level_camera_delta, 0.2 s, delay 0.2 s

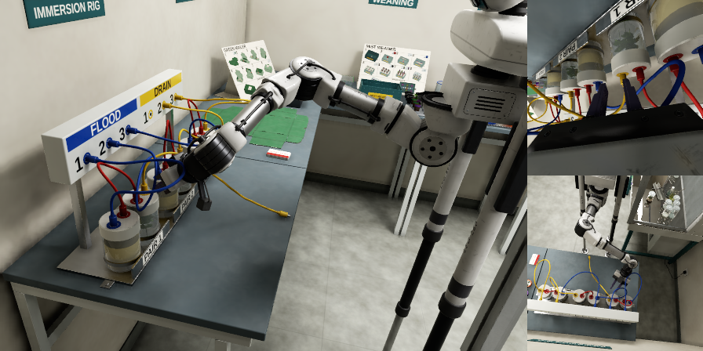R -199 490 812, -58 65 49, -61 6 -79, 28. Camera 668, 4 48 88, 100 -8 0

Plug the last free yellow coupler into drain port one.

R616499494499498491500
